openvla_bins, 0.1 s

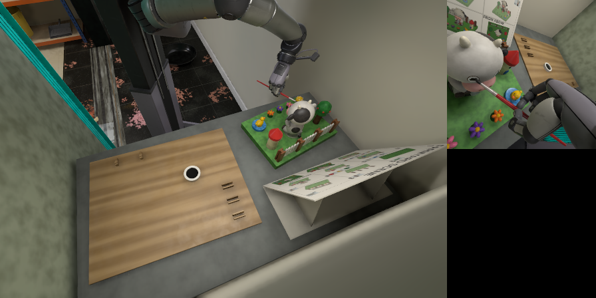R 211 -212 794, 14 50 85, -61 72 -33, 0, tips 15 30 90, 16 44 92, 5 38 54, -8 36 48. Base. Camera 702, 1 -54 -84

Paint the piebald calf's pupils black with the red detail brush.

131 125 130 128 128 128 0 128 128 128 128 128 128 128 128 128 128 128 128 128 128 128
